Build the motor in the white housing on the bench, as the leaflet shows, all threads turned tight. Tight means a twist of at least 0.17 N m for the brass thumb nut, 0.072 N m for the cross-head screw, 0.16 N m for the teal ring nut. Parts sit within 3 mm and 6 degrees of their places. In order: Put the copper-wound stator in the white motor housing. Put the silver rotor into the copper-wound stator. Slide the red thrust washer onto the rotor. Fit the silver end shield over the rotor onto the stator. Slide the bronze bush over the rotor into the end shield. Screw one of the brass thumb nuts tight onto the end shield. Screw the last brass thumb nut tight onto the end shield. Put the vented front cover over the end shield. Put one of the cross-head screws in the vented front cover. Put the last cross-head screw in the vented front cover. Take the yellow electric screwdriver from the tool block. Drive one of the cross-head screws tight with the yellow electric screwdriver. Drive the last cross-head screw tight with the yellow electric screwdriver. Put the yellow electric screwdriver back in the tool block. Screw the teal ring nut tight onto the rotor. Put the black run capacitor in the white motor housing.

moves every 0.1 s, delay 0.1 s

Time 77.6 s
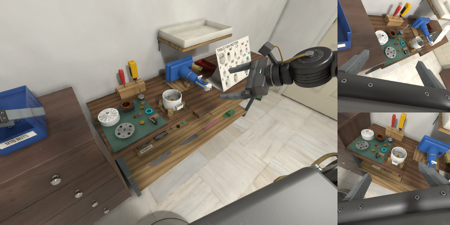C546 R551573358436556553539465585110e643562296 L405568313523558578594465499110e342540222 E480546

hold
R500498500 L500497500
R500492500e500492500 L500491500e500492500
R500483500e500483500 L500483500e500484500
R500475500e500475500 L500475500e500477500
R500473499e501472500 L500473499e500476501
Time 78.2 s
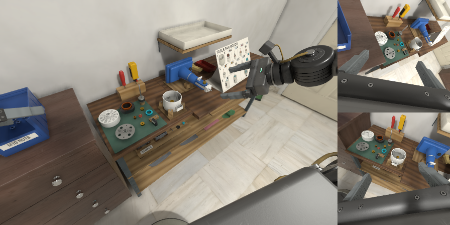C546 R551572358436556553539465585110e643562296 L405567313523558578594465499110e342540222 E480546

R500473499e500473500 L500474500e500475500
R500476500e500477500 L500478500e500476500
R500477500e500477500 L500477500e500476500
R500477500e500476500 L500476500e500476500
R500476500e500476500 L500476500e500476500
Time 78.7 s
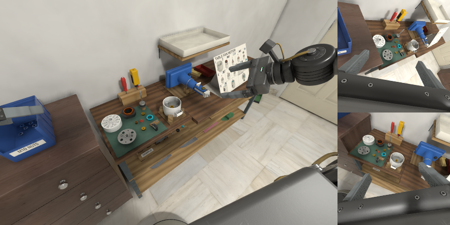C546 R551571358436556553539465585110e644561296 L405566313523558578594465499110e342540222 E480546

R500479500e500480500 L500479499e500478500
R500484500e499486500 L500485499e499482499
L500493500
hold
hold
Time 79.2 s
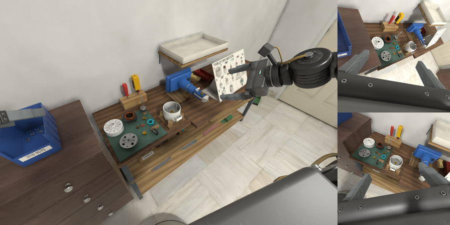C546 R551574358436556553539465585110e643562297 L405569313523558578594465499110e342540222 E480546

hold
hold
hold
B501500497
B504500488
B508500474
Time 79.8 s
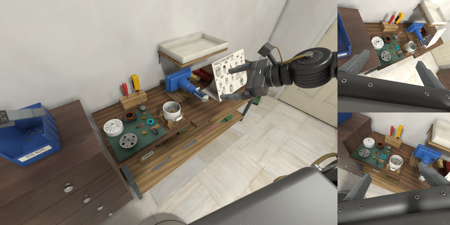C546 R551573358436556553539465585110e643562297 L405568313523558578594465499110e342540221 E480546

R501500501 L501500502 B512500461
R502501502 B516499449
B520499439
L501500502 B522499432
R501500500 L501500501 B524498426
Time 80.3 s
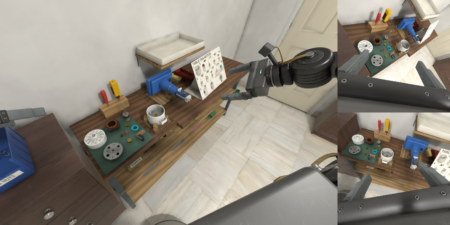C546 R551573358436556553539465585110e642563299 L405568313523558578594465499110e342540217 E480546

B526498420
B527498419
L501500501 B526498420
L501500501 B525498420
B524498425
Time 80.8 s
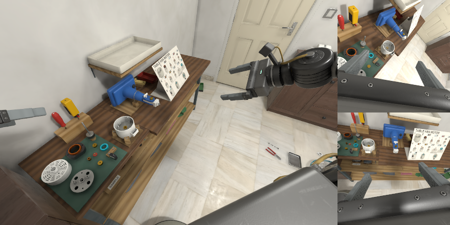C546 R551573357436556553539465585110e642563299 L405569313523559578594465499110e343540216 E480546

B523498432
L500499499 B519499441
B516499450
L499499498 B512499462
R499499498 B509499474
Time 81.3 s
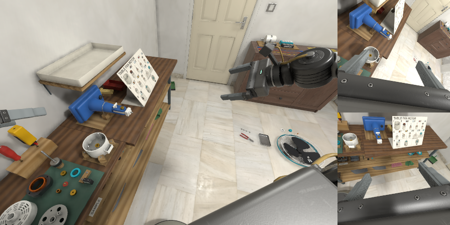C546 R551574357436556553539465585110e642563297 L405569313523559578594465499110e342540219 E480546

R499499499 B505500486
R498499500 L499500498
L498500498
hold
hold
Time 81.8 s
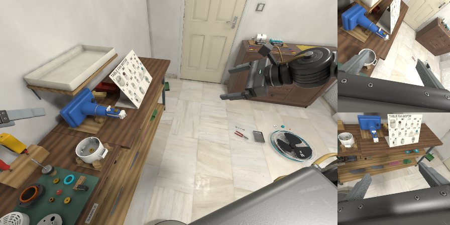C546 R551573358436556553539465585110e643562296 L405568313523559578594465499110e342540222 E480546

hold
hold
E511501
E536504
E570508
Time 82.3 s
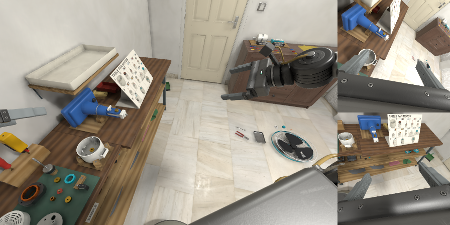C546 R553573357437556554541465584110e644562294 L406568314524559577594465497110e342540224 E481546

E604512
E628514
E639516
E633515
E612513
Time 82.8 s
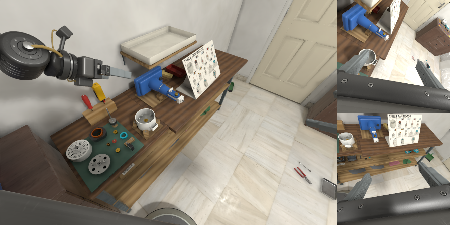C550 R612572309476556579579465550110e656561206 L465567351562559552578465447110e363539310 E513549

E579509
hold
hold
hold
hold
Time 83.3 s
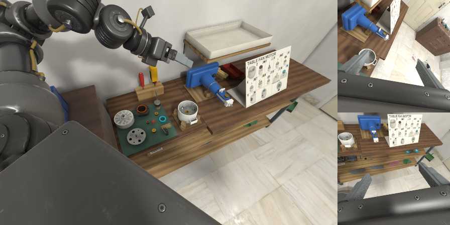C552 R632571266503556583591465520110e639560156 L508566356576558529555465424110e398538351 E533552

hold
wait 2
L492509506499498503470
L482519513499497506500
L472532520498495509500
L466541524498494510500
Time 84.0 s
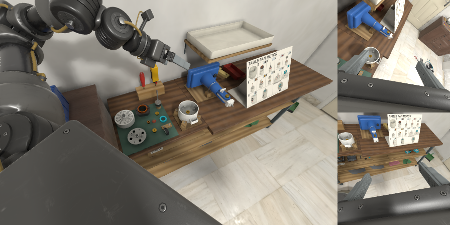C552 R632571266504556583591465520110e638560155 L504571359572562530559467426110e396539351 E533552

L464546526498492511500
L464547526498492512500
L464546526498492512500
L464546526498492512500
L464546525499492511500
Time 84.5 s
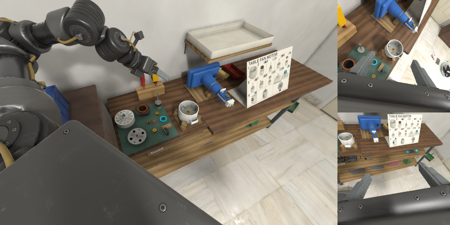C552 R632571266504556583591465520110e639560155 L487593371555576535573477435080e389547346 E533552

L464547525499492511500
L465548524500492510500
L468549523500493510500e496509498
L471552521500493509500
L473553519500494508500
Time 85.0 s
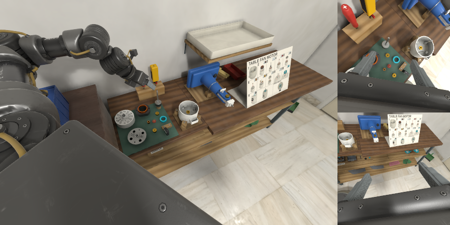C552 R632571266504556583591465520110e639560155 L471617383537584540583490445080e386553344 E533552

L477555516500494507500
L480556514501495506500
L485557511501496504500
L488556508501497503500
L493547504
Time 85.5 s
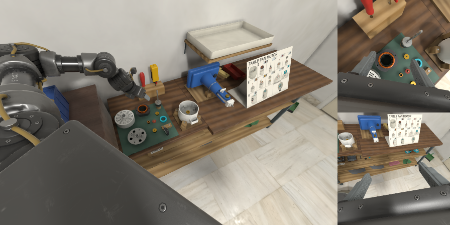C552 R632571266504556583591465520110e639560155 L460644390524587542588499452080e387560344 E533552

L498535501
L500518500500500500500e506505503
hold
hold
hold
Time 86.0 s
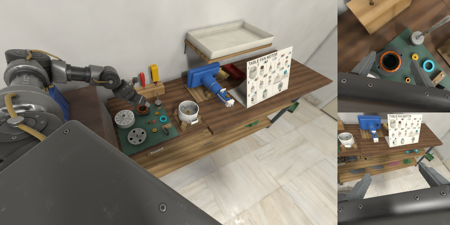C552 R632571266504556583591465520110e639560155 L459656391523588543588500453080e390565345 E533552

hold
L499509500
L498518501
L498524500
L499523501
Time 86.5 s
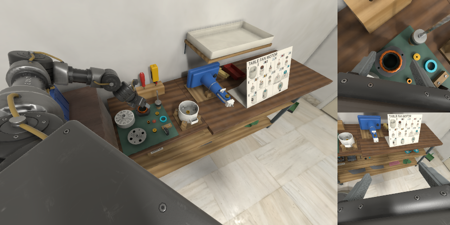C552 R632571266504556583591465520110e639560155 L459660391523588543588500453080e390567346 E533552

L500520500
L499516500501500500500
L499509499
hold
hold
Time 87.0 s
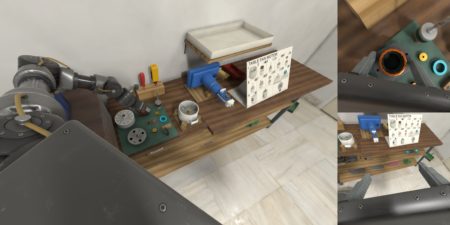C552 R632571266504556583591465520110e639560155 L458668391523587543588500453080e392571346 E533552

L500500500500500500460
L500500500500500500460
L500500500500500500460
L500500500500500500460
L501500500500500500460
L500500500500500500490
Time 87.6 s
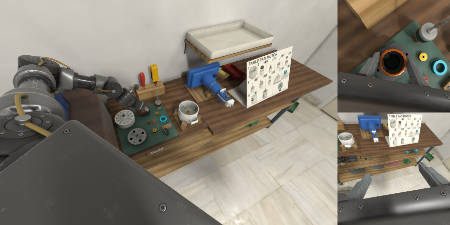C552 R632571266504556583591465520110e639560155 L458668391523587543588500453063e392571346 E533552

L500500500500500500490
L500500500500500500490
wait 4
L501486500
L501471500
L503451501
L505439499
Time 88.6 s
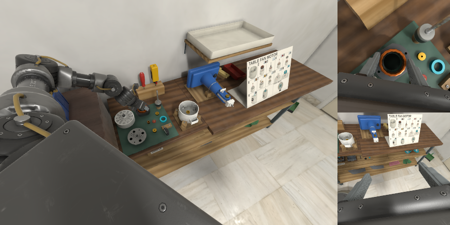C552 R632571266504556583591465520110e639560154 L458664391522588543588500453062e391569345 E533552

L509430498501499499500
L514432498
L523438498501498500500e512478513
L532448496501497500500
L546463494501496500500
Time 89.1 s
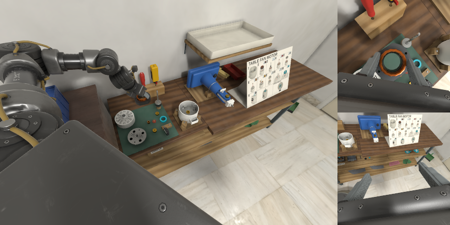C552 R632571266504556583591465520110e639560155 L463636390522588543589500454062e390559347 E533552

L556479492501495499500
L562491490501495499500e566489532
Re500501501 L563494490501495499500e573479529
L561496489501495500500e578471524
L560496489501495500500e579469516
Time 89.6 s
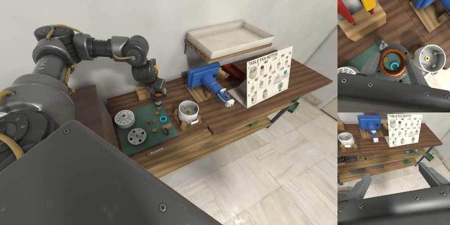C552 R632571266504556583591465520110e639560155 L486627386519588544592500461062e417553360 E533552

L560496489500495500500e582471509
L560497489500495500500e579477502
L559502489501495500500e574491497
L553509490501496500500e566501493
L536517492501497500500
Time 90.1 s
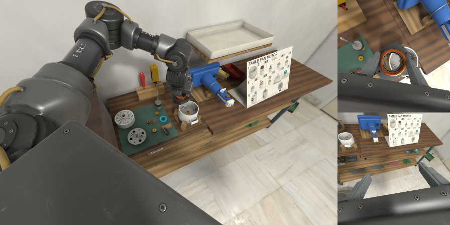C552 R632572266504556583591465520110e639560155 L518628382514587546595501470062e455542364 E533552

L518520495
L503513498
L498504499500500499500
hold
hold
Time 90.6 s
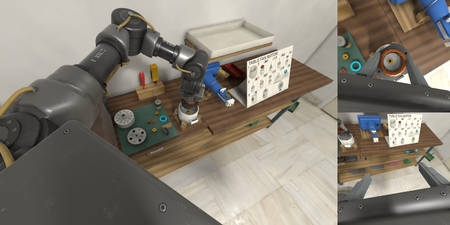C552 R632571266504556583591465520110e639559155 L528635380513587547596501472062e468546362 E533552

L500497499
L500498499500501500500
L499500499499502500500
L499501499498504500500
L499501499498504501500
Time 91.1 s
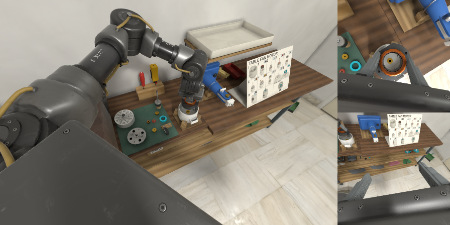C552 R632571266504556583591465520110e639559155 L528635380514588546596500471062e466546363 E533552

L500501499499504501500
L500501498499504500500
L500502498499503500500
L499503499499502500500
L499506499
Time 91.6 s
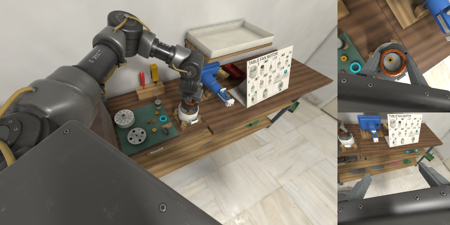C552 R632571266504556583591465520110e639559155 L528638380516589543594500465062e464548363 E533552

L499510499
L500517499
L500523499
L499523499
L499516498
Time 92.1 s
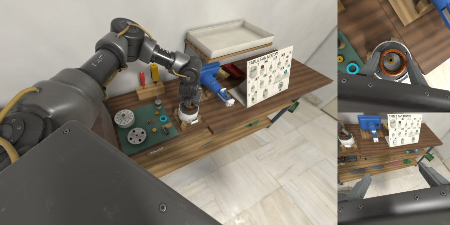C552 R632571266504556583591465520110e639559155 L528645380516589542593500464062e465553363 E533552

L500506499
L500500498
hold
hold
hold
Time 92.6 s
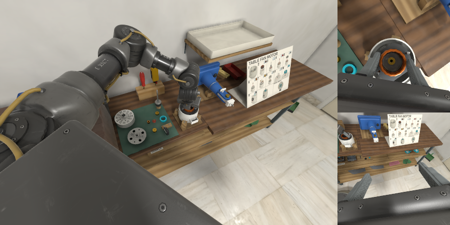C552 R632571266504556583591465520110e639559155 L528650380516589542593500464062e465557363 E533552

L500502499499500500510
hold
hold
hold
L499498501
L497487501
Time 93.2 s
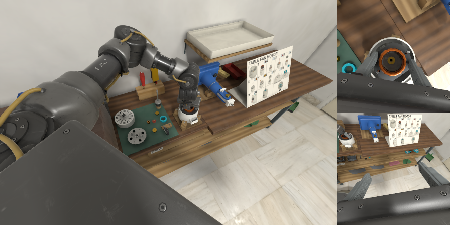C552 R632571266504556583591465520110e639560155 L528650380516589542593500464072e465557363 E533552

L493474503501500500500e493479502
L479469510501498500500
L463471518501496500460
L452479524501495500460
L447485527502495499460
